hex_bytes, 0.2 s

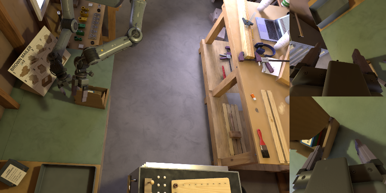R -347 1298 634, 32 89 -33, -91 18 -38, 94. L -238 1071 486, -10 72 -69, -72 43 55, 89. Base. Camera 2238, 13 89 43, 99 -15 0

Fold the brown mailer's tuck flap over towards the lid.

8008008008008008000007E18199368008008000C6800800800
